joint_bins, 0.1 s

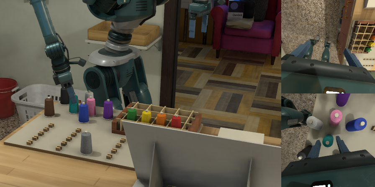R joints 50 131 -123 125 -57 17 -93, 60 -455 77, 23 21 -95, 68 -74 0, 51. L joints 104 2 -89 84 -76 92 -97, 410 -76 323, 0 0 -100, 0 -100 0, 110. Torso joints 466. Base. Camera 1154 -1819 772, -47 81 -36, 86 51 3

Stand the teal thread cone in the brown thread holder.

128 128 128 127 128 128 128 118 128 128 128 128 128 128 128 255 128 128 128 128
